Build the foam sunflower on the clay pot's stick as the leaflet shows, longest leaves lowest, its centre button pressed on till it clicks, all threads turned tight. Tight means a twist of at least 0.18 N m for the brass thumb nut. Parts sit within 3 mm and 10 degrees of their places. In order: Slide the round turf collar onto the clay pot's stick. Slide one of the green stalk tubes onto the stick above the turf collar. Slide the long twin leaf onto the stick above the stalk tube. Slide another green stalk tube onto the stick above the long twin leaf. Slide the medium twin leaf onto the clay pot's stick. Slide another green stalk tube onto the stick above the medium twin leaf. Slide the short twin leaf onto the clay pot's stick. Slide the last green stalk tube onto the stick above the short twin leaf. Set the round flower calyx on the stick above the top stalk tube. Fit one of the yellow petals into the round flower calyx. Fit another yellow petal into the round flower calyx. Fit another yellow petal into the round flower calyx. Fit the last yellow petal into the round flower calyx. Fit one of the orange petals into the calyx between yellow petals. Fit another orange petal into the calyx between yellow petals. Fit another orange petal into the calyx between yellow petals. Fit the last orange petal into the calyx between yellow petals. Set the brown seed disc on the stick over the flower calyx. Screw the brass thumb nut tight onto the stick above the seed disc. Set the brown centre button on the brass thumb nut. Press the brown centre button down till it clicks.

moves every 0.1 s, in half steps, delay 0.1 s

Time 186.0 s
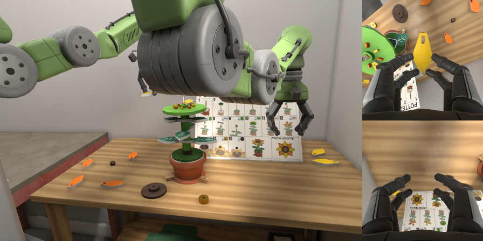C515 R576554411500600500402500522049t518468647i518533647m482532646r482468646e527508353 L471522455500600500429500570034t519525647i518474646m482486644r482515644e430485393

L574492516501534497500e549484532
Re501494502 L569502514502532499500
L568504512502532499500
L567508506501534497500
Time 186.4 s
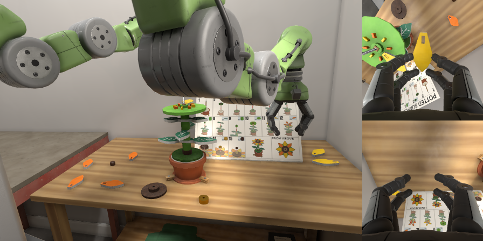C515 R576554411500600500402500522049t518468647i518533647m482532646r482468646e527508353 L486521459499600499448500585034t519525647i518474646m482486644r482515644e440480400

L569508501503536496500
L575508486503538496500
L580508469502542499500
L578506441502546499500
